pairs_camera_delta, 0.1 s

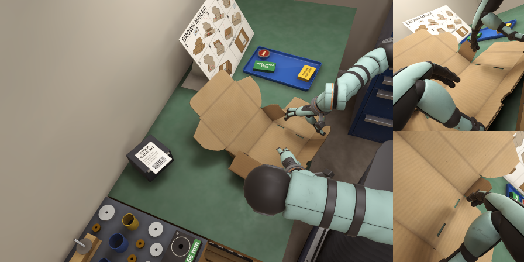R 373 -11 1099, 26 67 69, -68 -39 63, 81, tips 13 -31 89, 18 110 90, 3 110 91. L 307 103 1022, 36 22 91, 47 80 -38, 74, tips 13 4 104, 18 -82 105, 3 -82 105. Base. Camera 996, -13 -58 -81

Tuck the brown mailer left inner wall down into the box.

R: position x=+0 y=+0 z=+1 rotation rx=-0.1 ry=+0.0 rz=+0.0 thumb thumb_x=+0 thumb_y=+0 thumb_z=+0 index index_x=+0 index_y=-1 index_z=+0 middle middle_x=+0 middle_y=+0 middle_z=+0 | L: position x=-6 y=-3 z=+3 rotation rx=-0.5 ry=+0.2 rz=+0.0 grip=-3 thumb thumb_x=-1 thumb_y=-3 thumb_z=+1 index index_x=+0 index_y=-1 index_z=+0 middle middle_x=+0 middle_y=+0 middle_z=+0 | base forward=+0 left=+0 turn_left=+0.0
